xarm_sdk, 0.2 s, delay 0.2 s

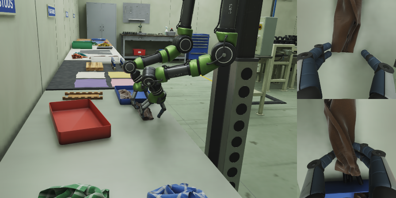R 357 -150 843, 3 26 -96, 100 6 5, 30, tips 0 -24 146, 12 22 147, -12 23 147. L 332 12 850, 16 -33 -93, -99 -8 -14, 74, tips 0 46 146, 12 -45 147, -12 -45 147. Base. Camera 637 1257 1316, -22 -93 -29, -98 21 4
right.set_servo_cartesian([357.3, -149.8, 842.6, 177.0, -15.0, 94.5])
right.set_gripper_position(203)
right.move_thumb(0.0, -24.4, 145.7)
right.move_index(11.5, 22.1, 146.8)
right.move_middle(-11.5, 23.4, 147.0)
left.set_servo_cartesian([332.4, 12.3, 849.5, -171.5, -19.7, -88.0])
left.set_gripper_position(501)
left.move_thumb(0.0, 46.2, 145.9)
left.move_index(11.5, -45.2, 146.7)
left.move_middle(-11.5, -45.4, 146.7)
base.move(0.0, 0.0, 0.0)

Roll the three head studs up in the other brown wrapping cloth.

right.set_servo_cartesian([357.3, -150.4, 848.1, 176.2, -12.4, 93.4])
right.set_gripper_position(308)
right.move_thumb(0.0, -32.4, 145.6)
right.move_index(11.5, 30.3, 146.9)
right.move_middle(-11.5, 29.9, 147.0)
left.set_servo_cartesian([332.3, 11.8, 849.1, -171.4, -19.7, -88.1])
left.set_gripper_position(503)
left.move_thumb(0.0, 46.5, 145.9)
left.move_index(11.5, -45.6, 146.8)
left.move_middle(-11.5, -45.8, 146.7)
base.move(0.1, 0.0, 0.0)
